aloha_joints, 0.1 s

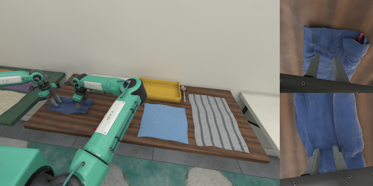R joints 104 21 -110 90 -70 60 -27, 623 -1 32, 2 29 -96, 100 -3 2, 28. L joints 102 39 -108 93 -69 67 -48, 628 149 32, -2 -30 -95, 99 -11 2, 29. Torso joints 473. Base. Camera -41 -431 698, 78 4 -62, 8 -100 4
[1.786, 0.679, -1.878, 1.631, -1.202, 1.164, -0.831, 0.26, 1.818, 0.372, -1.915, 1.565, -1.215, 1.050, -0.467, 0.26, 0.473, 0.000, 0.000, 0.000]

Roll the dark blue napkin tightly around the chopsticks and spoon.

[1.811, 0.699, -1.882, 1.669, -1.208, 1.192, -0.815, 0.25, 1.846, 0.387, -1.919, 1.606, -1.217, 1.072, -0.449, 0.26, 0.473, 0.000, 0.000, 0.000]
